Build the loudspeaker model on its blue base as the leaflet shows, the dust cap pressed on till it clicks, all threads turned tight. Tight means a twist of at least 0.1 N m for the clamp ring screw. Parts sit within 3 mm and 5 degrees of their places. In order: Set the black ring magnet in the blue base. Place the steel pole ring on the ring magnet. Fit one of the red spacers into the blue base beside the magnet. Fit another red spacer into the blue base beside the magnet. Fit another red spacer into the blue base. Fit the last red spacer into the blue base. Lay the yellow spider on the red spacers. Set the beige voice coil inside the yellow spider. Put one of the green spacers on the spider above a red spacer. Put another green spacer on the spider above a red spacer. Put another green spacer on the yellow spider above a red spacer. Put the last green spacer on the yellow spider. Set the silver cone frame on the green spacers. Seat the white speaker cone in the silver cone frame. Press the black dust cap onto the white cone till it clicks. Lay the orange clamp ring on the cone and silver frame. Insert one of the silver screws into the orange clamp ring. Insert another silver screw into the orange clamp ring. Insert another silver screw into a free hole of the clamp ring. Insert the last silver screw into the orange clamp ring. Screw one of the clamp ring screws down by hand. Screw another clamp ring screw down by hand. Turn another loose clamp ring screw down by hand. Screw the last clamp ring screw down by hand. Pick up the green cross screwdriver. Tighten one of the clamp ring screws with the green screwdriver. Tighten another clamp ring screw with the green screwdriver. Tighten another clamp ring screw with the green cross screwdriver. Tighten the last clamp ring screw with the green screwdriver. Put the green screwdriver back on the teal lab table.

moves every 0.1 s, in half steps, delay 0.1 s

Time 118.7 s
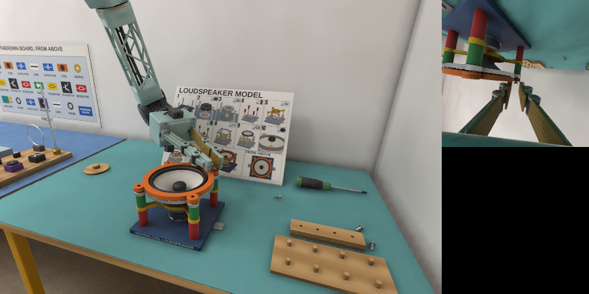C521 R498560382559518422580500560022e423440398

R516482501502506519500
R532490505502512539500
R545498508505516554500
R553502509511514564500
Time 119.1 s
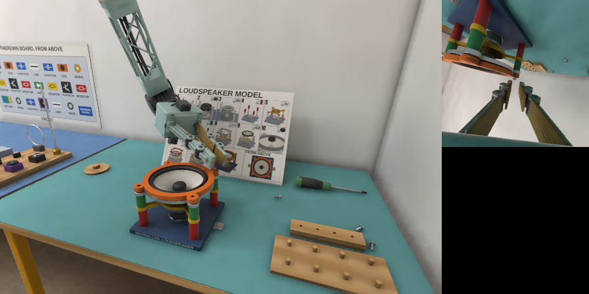C521 R502558383549530418582517555022e430435391

R558502508518510567500
R561502509525504567500
R565504510531500564500
R565502510539494559500
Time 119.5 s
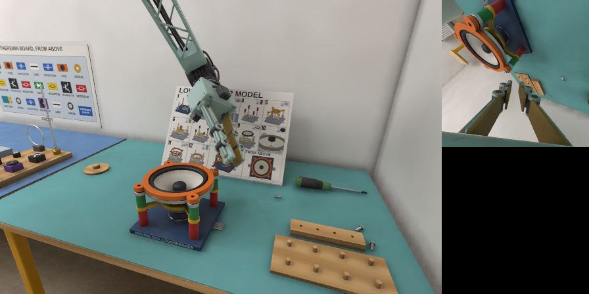C521 R514558385522557421569548554022e444432378

R565502510544488552500
R563502511550484545500
R565514512553480538500
R565540512555478528500
